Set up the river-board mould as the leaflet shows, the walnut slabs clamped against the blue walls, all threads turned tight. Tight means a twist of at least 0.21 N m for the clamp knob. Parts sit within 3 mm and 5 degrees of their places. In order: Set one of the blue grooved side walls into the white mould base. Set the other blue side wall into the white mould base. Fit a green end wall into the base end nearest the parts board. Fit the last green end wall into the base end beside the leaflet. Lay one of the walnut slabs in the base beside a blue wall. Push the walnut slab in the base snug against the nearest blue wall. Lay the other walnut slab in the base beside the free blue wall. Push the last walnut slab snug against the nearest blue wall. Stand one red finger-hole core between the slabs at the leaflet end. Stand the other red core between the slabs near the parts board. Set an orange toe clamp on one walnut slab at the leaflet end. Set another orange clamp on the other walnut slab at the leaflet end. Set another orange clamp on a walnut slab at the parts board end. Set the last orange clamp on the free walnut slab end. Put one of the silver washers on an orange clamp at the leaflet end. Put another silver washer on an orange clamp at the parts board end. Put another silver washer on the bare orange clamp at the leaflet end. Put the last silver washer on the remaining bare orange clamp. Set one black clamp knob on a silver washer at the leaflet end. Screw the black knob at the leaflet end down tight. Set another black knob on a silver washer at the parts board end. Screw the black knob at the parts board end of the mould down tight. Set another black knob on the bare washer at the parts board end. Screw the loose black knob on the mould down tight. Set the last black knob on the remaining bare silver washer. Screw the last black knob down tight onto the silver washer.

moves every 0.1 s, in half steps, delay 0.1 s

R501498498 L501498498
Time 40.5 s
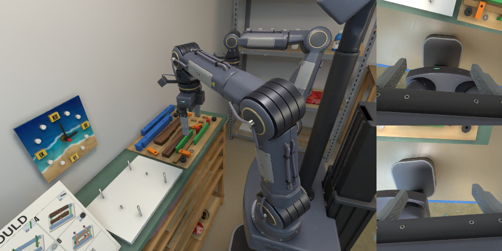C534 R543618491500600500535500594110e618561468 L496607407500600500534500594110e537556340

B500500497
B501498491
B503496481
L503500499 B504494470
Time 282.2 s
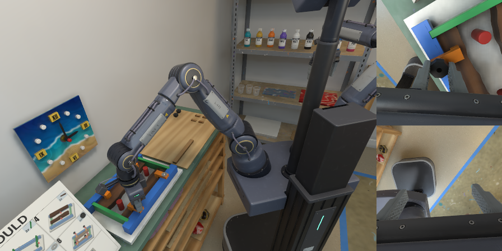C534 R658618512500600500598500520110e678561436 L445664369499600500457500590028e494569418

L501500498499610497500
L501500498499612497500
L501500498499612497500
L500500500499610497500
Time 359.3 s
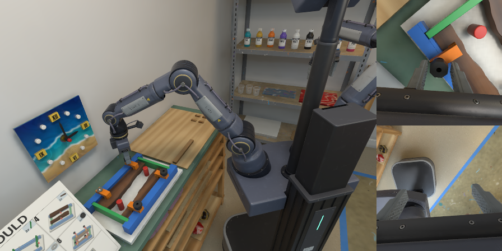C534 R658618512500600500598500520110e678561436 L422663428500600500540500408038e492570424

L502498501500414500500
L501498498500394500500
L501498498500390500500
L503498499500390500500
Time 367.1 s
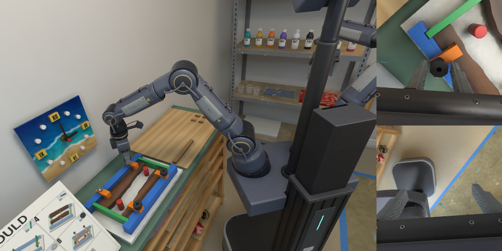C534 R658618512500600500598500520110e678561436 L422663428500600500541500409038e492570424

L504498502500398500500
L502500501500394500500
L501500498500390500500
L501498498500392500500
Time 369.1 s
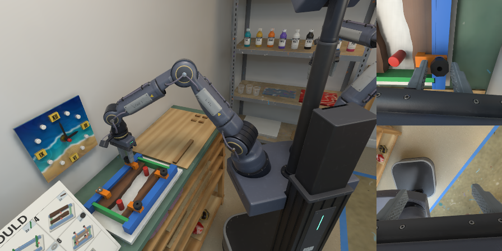C534 R658618512500600500598500520110e678561436 L422663428500600500410500543038e492572438

L501500498500390500500
L502498501499394502500
L503498499497422501500
L501498498500464500500
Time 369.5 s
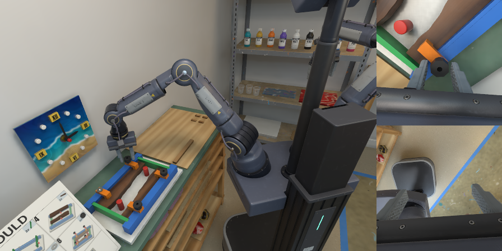C534 R658618512500600500598500520110e678561436 L422663429500600500405500468038e492573443

hold
hold
L503498499500502500461
hold
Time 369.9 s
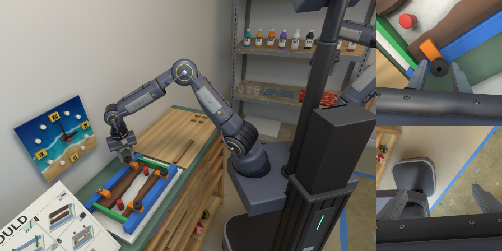C534 R658618512500600500598500520110e678561436 L422663428500600500408500460038e492574444

L503498499500500500500
hold
hold
hold
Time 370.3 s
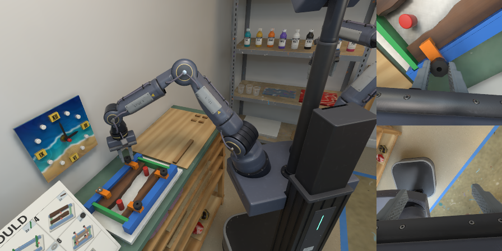C534 R658618512500600500598500520110e678561436 L422663428500600500408500461029e492574444

L503500499500502500500
L503500499500532500500
L503500499500574500500
L503500499500600500500
L503500499501608498500
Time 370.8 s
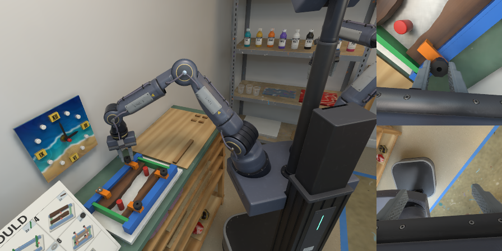C534 R658618512500600500598500520110e678561436 L422663428500600500401500484028e492573443

L503500499501610498500
L503500499501610498500
L503500499501610498500
L503500499501610498500
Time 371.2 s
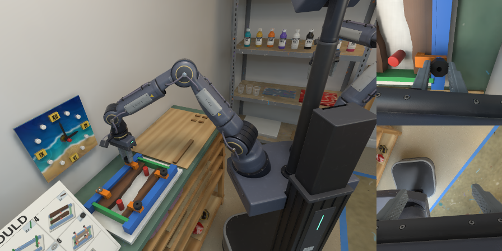C534 R658618512500600500598500520110e678561436 L422663428500600500418500558028e492572438

L503500499501610498500
L503500499501610498500
L503500499500608500500
L502500501498608499500
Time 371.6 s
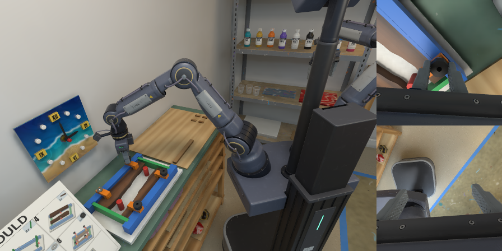C534 R658618512500600500598500520110e678561436 L422663428500600500484500599028e492571433

L502500501498610499500
L502500501498610499500
L503500499498610499500
L503500499498610499500
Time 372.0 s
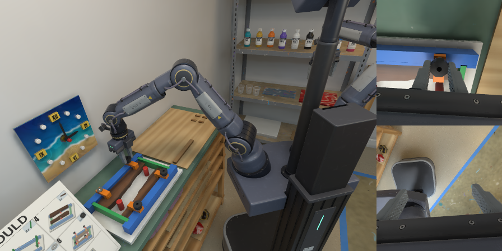C534 R658618512500600500598500520110e678561436 L422663428500600500558500582028e492571430

L503500499500610500500
L502500501500610500500
L502500501500610500500
L502500501500610500500
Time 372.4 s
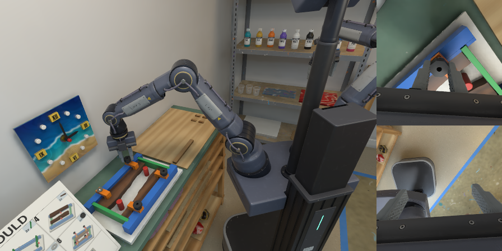C534 R658618512500600500598500520110e678561436 L422663428500600500599500517028e492570427

L502500501500608500500
L502500501500610500500
L502500501500608500500
L502500501500606500500
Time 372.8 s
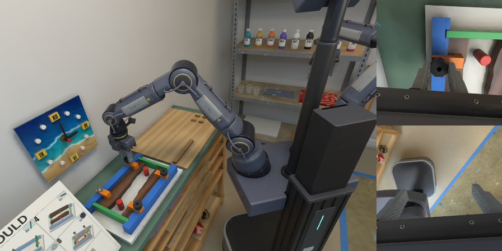C534 R658618512500600500598500520110e678561436 L422664428500600500581500442028e492570425

L503500499500578500500
L503500499500538500500
hold
hold
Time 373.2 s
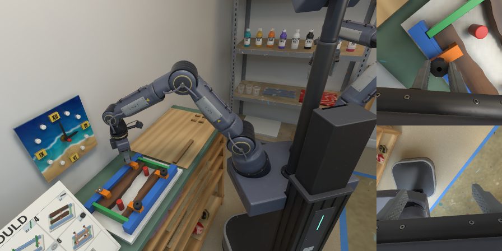C534 R658618512500600500598500520110e678561436 L422664428500600500540500408028e492571423

L502500501500500500510
hold
hold
hold
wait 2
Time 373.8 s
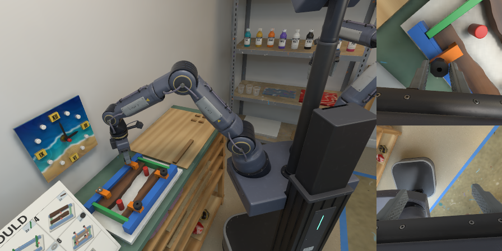C534 R658618512500600500598500520110e678561436 L422664428500600500539500408038e492571423

L501498498500498500500
L501498498500468500500
L503498499500426500500
L503498499500400500500
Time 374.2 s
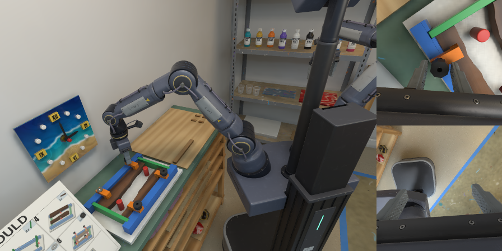C534 R658618512500600500598500520110e678561436 L422664428501600500553500415038e492571424

L503498499499392502500
L501498498499392502500
L501498498500388500500
L501498498500390500500
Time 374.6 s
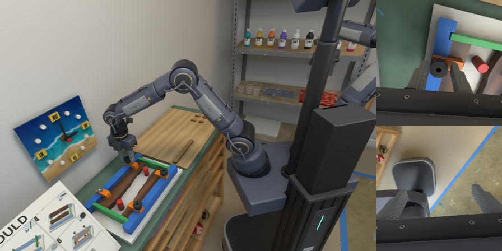C534 R658618512500600500598500520110e678561436 L422664428500600500597500476038e492570426

L501500498500392500500
L503500499500392500500
L502498501500390500500
L502498501500390500500
